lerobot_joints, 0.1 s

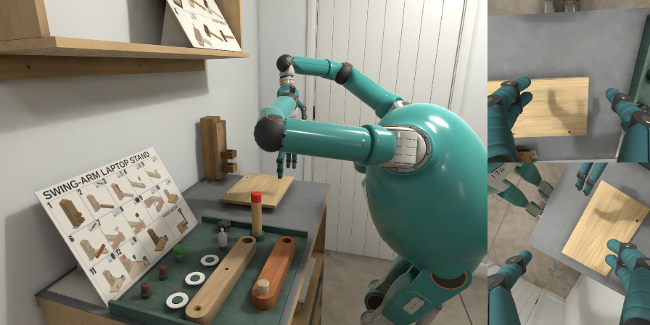R joints 136 58 -90 85 134 -93 18, 463 -88 293, -16 19 -97, 78 63 -1, 103, tips 0 -61 146, 12 59 147, -12 59 147. L joints 106 59 -63 117 102 -97 -6, 409 108 157, 1 0 -100, -2 100 0, 103, tips 0 61 146, 12 -59 147, -12 -59 147. Torso joints 437. Base. Camera 39 1124 510, 45 -85 -29, -89 -46 -3
{"right_j1.pos": 135.7, "right_j2.pos": 58.4, "right_j3.pos": -89.6, "right_j4.pos": 84.9, "right_j5.pos": 133.8, "right_j6.pos": -92.9, "right_j7.pos": 17.7, "right_grip.pos": 81, "right_thumb_x.pos": 0.0, "right_thumb_y.pos": -60.5, "right_thumb_z.pos": 145.6, "right_index_x.pos": 11.5, "right_index_y.pos": 59.3, "right_index_z.pos": 146.7, "right_middle_x.pos": -11.5, "right_middle_y.pos": 59.3, "right_middle_z.pos": 146.7, "left_j1.pos": 106.1, "left_j2.pos": 58.7, "left_j3.pos": -63.3, "left_j4.pos": 116.6, "left_j5.pos": 102.3, "left_j6.pos": -97.3, "left_j7.pos": -6.0, "left_grip.pos": 81, "left_thumb_x.pos": 0.0, "left_thumb_y.pos": 60.7, "left_thumb_z.pos": 145.8, "left_index_x.pos": 11.5, "left_index_y.pos": -59.1, "left_index_z.pos": 146.8, "left_middle_x.pos": -11.5, "left_middle_y.pos": -59.1, "left_middle_z.pos": 146.8, "t1.pos": 436.7, "forward.pos": 0.0, "left.pos": 0.0, "turn_left.pos": 0.0}

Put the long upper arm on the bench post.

{"right_j1.pos": 130.5, "right_j2.pos": 61.3, "right_j3.pos": -91.1, "right_j4.pos": 84.1, "right_j5.pos": 132.0, "right_j6.pos": -87.8, "right_j7.pos": 20.9, "right_grip.pos": 83, "right_thumb_x.pos": 0.0, "right_thumb_y.pos": -60.6, "right_thumb_z.pos": 145.5, "right_index_x.pos": 11.5, "right_index_y.pos": 60.2, "right_index_z.pos": 146.5, "right_middle_x.pos": -11.5, "right_middle_y.pos": 60.2, "right_middle_z.pos": 146.5, "left_j1.pos": 104.6, "left_j2.pos": 58.4, "left_j3.pos": -64.0, "left_j4.pos": 117.9, "left_j5.pos": 100.7, "left_j6.pos": -96.1, "left_j7.pos": -5.0, "left_grip.pos": 82, "left_thumb_x.pos": 0.0, "left_thumb_y.pos": 61.5, "left_thumb_z.pos": 145.7, "left_index_x.pos": 11.5, "left_index_y.pos": -59.8, "left_index_z.pos": 146.7, "left_middle_x.pos": -11.5, "left_middle_y.pos": -59.8, "left_middle_z.pos": 146.7, "t1.pos": 436.9, "forward.pos": -0.2, "left.pos": -0.1, "turn_left.pos": 0.0}
